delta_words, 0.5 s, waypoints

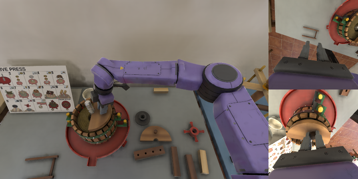R -142 503 285, -22 97 -13, 50 0 -87, 19. L -460 393 146, 0 100 0, 98 0 17, 28. Base. Head 0 52. Camera 755, 0 79 62, 100 0 0

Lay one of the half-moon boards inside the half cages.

R left 1 down 12 tipaway 0 close 19 L right 0 B500500500 E500499
